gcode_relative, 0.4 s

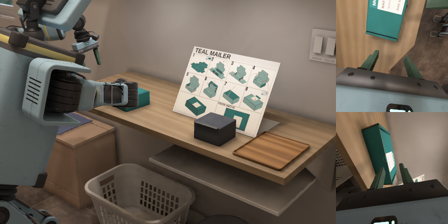R 479 174 95, 97 16 -18, 18 2 98, 40. L 545 339 162, 16 -15 -98, -99 0 -17, 70. Base. Camera -522 -1351 738, 62 68 -38, 73 -68 -2

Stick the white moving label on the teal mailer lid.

M100 (base) -76.7 0.0 0.1
